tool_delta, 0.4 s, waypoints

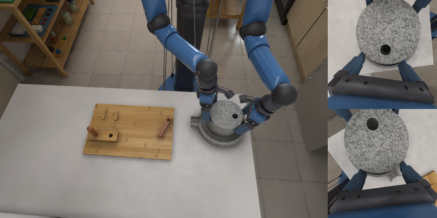R 179 776 398, 20 95 -23, -41 -13 -90, 94. L 303 777 341, -32 95 0, 41 14 90, 94. Base. Camera 883, -3 89 46, 100 3 0

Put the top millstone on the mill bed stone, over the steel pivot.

R511499503499508499499 L508502511500506500500 B500500500
